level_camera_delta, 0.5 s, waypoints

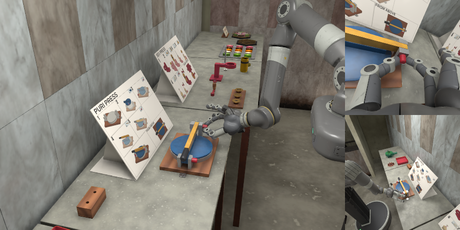R 146 700 1234, -77 43 47, 32 -37 87, 13, tips 0 -18 174, 30 99 175, 0 18 177, -30 95 176. Base. Camera 784, -1 46 89, 100 1 0

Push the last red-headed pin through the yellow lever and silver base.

R496500501501499499503t500498500i500501500m500500500r500500501 B500500500
